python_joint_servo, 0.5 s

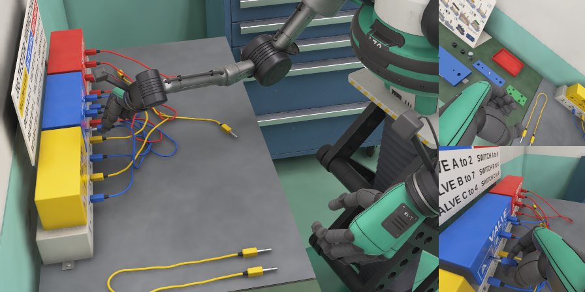R joints 33 15 -19 85 -27 -101 124, 585 -339 115, 52 -18 -84, -31 -95 1, 1, tips 15 36 124, 16 59 125, 7 45 63, -10 42 56, -22 41 51. L joints 53 112 -52 127 119 -35 63, 422 304 318, 14 -81 -57, -81 -42 40, 25, tips 15 -26 124, 21 -67 126, 4 -67 125, -12 -68 122, -27 -69 109. Torso joints 271. Base. Camera 805 795 939, -32 -71 -62, -90 43 -3
right.servo_j([0.577, 0.258, -0.323, 1.481, -0.477, -1.760, 2.167])
right.gripper.move(0.001)
right.move_thumb(0.015, 0.036, 0.124)
right.move_index(0.016, 0.059, 0.125)
right.move_middle(0.007, 0.045, 0.063)
right.move_ring(-0.010, 0.042, 0.056)
right.move_little(-0.022, 0.041, 0.051)
left.servo_j([0.926, 1.958, -0.908, 2.212, 2.072, -0.619, 1.104])
left.gripper.move(0.025)
left.move_thumb(0.015, -0.026, 0.124)
left.move_index(0.021, -0.067, 0.126)
left.move_middle(0.004, -0.067, 0.125)
left.move_ring(-0.012, -0.068, 0.122)
left.move_little(-0.027, -0.069, 0.109)
torso.move(0.271)
base.move(0.000, 0.000, 0.000)

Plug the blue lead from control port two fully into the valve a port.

right.servo_j([0.609, 0.252, -0.322, 1.428, -0.472, -1.729, 2.163])
right.gripper.move(0.000)
right.move_thumb(0.017, 0.052, 0.118)
right.move_index(0.019, 0.044, 0.119)
right.move_middle(0.007, 0.044, 0.063)
right.move_little(-0.021, 0.041, 0.051)
left.servo_j([0.925, 1.957, -0.907, 2.211, 2.070, -0.620, 1.106])
left.gripper.move(0.026)
left.move_little(-0.027, -0.070, 0.109)
